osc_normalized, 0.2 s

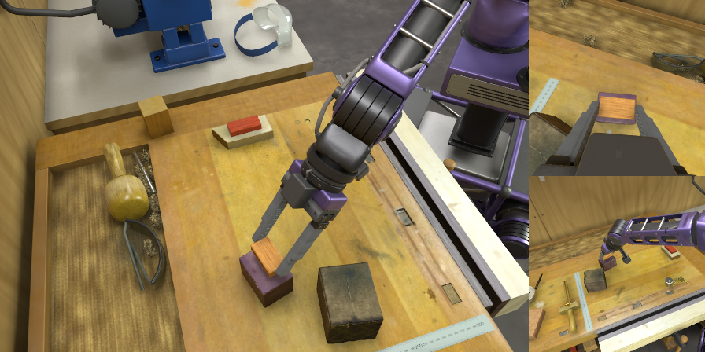R 208 771 87, 29 51 -81, 87 -50 0, 54. Camera 44 1041 649, 33 -54 -78, -88 -47 -5

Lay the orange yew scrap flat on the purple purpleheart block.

[0.011, 0.013, -0.073, 0.000, 0.000, 0.008, -0.05]
